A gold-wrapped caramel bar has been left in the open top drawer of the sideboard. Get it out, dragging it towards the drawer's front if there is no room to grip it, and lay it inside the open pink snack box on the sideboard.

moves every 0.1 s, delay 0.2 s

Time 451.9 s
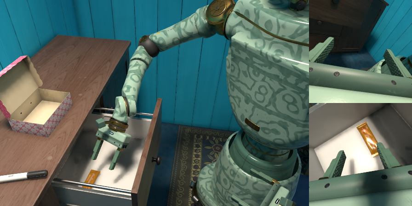C539 R456684392462573443415497553069e498618487 L576688375429507570567479571110e672641345

hold
hold
R491507495
R483514489
R481520487500499499500
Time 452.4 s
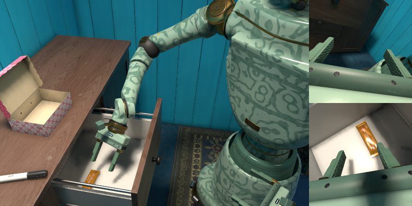C539 R455685392462573443415496552069e498618486 L576688375429507570567479571110e672641346

R481522488
R483521490
R487520492
R492516495
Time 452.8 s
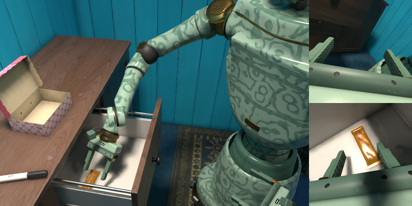C539 R447693387463574443414497551069e496620476 L576688375429507570567479571110e672641346

R495512497
R497507499
hold
hold
